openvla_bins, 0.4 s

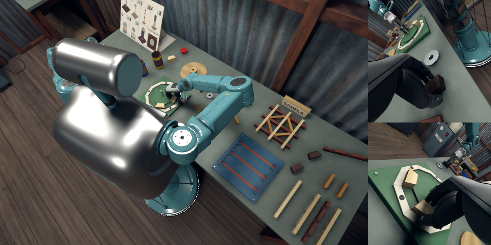R -59 -139 1122, 4 43 90, -89 -39 22, 23, tips 15 27 124, 22 64 126, 4 65 125. L -445 -313 1286, 11 46 88, -85 -41 32, 40, tips 15 -19 124, 21 -74 125, 4 -74 126. Base. Camera 967, -12 -45 -88

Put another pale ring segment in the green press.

127 129 130 123 137 124 21 128 128 128 128 128 128 128 128 128 128 128 128 128 128 128 107 128 128 128 128 128 128 128 128 128 128 128 128
